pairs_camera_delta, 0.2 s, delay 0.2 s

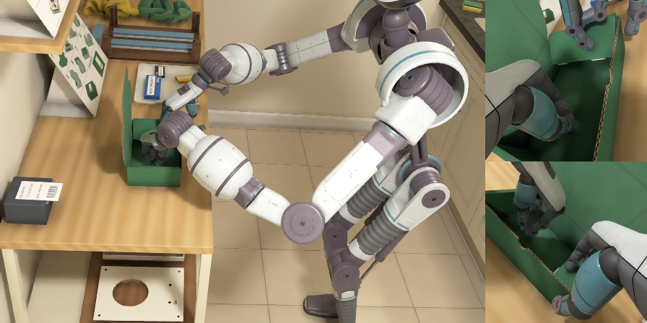R -222 -108 2030, -18 79 58, -90 11 -43, 31, tips 21 23 153, 22 93 155, 9 54 93. L -277 13 1937, -11 78 62, 68 51 -53, 0, tips 17 -52 152, 26 -62 154, 9 -56 79. Base. Camera 1246, 11 -78 -61

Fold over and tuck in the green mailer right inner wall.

R: position x=-4 y=-1 z=+11 rotation rx=+0.7 ry=+0.8 rz=-2.1 grip=-1 thumb thumb_x=+0 thumb_y=+0 thumb_z=+0 index index_x=+0 index_y=-1 index_z=+0 middle middle_x=+0 middle_y=+1 middle_z=+0 | L: position x=-2 y=+16 z=+10 rotation rx=-0.5 ry=+0.5 rz=-0.4 thumb thumb_x=+9 thumb_y=-34 thumb_z=-17 index index_x=+6 index_y=+32 index_z=-18 middle middle_x=+0 middle_y=+0 middle_z=+0 | base forward=+0 left=+0 turn_left=+0.0
